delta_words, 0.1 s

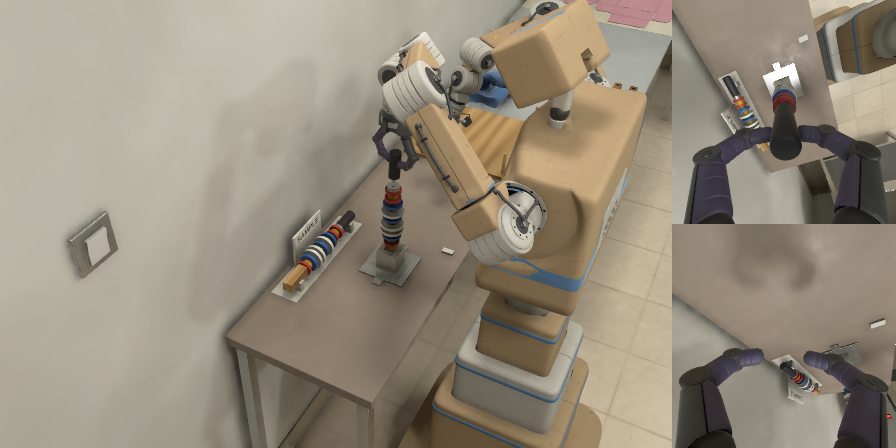R 227 1134 1637, -38 91 -18, 43 0 -90, 41, tips 0 -29 130, 0 28 130. L 114 960 1363, 0 100 0, 66 0 -75, 22, tips 0 21 129, 0 -18 130. Base. Camera 1275, -1 64 77, 100 2 0

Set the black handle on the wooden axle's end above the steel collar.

R right 0 close 1t500500500i500500500 L down 6 close 14t500493497i500510495 B500500500
